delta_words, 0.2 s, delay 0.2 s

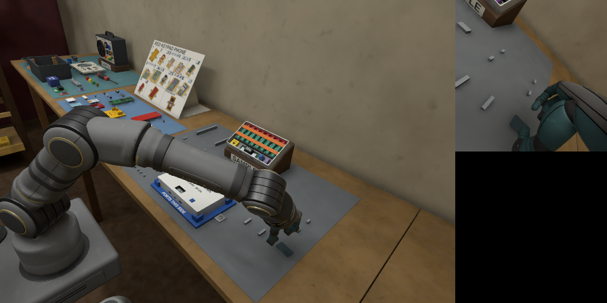R 150 472 416, -1 100 0, 79 1 61, 19, tips 14 17 90, 14 61 91, 5 37 63. Base. Camera 508, 3 52 86, 100 -6 0

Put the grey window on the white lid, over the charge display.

R right 17 down 7 near 12 cw 1 tipright 1 open 1t500500500i500500500m499500500 B500500500
